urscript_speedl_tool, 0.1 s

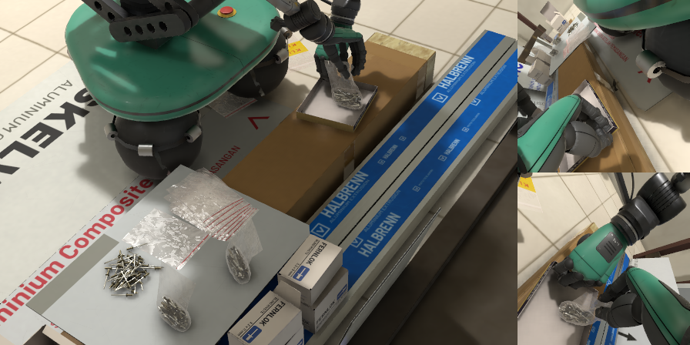R 147 1062 1456, 27 94 -21, 61 0 80, 0, tips 13 38 125, 21 49 125, 4 51 126, -13 47 122, -27 49 109. L 111 1134 1538, 10 100 0, 56 -6 83, 0, tips 15 -40 124, 21 -53 125, 4 -51 125, -12 -49 121, -28 -49 110. Camera 1255, -4 69 72, 100 6 0

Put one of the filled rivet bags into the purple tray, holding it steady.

speedl(in_tool([0.000, 0.000, 0.000, 0.00, 0.00, 0.00]), a=5) # right
rq_move(255) # right
set_thumb([-0.014, -0.114, 0.027]) # right
set_index([0.000, 0.090, 0.017]) # right
set_middle([-0.011, 0.069, 0.008]) # right
set_ring([0.010, 0.020, -0.010]) # right
set_little([0.000, 0.050, 0.010]) # right
speedl(in_tool([0.000, 0.000, 0.000, 0.00, 0.00, 0.00]), a=5) # left
rq_move(255) # left
set_thumb([0.000, 0.000, 0.000]) # left
set_index([0.000, 0.000, 0.000]) # left
set_middle([0.000, 0.000, 0.000]) # left
set_ring([0.000, 0.000, 0.000]) # left
set_little([0.000, 0.000, 0.000]) # left
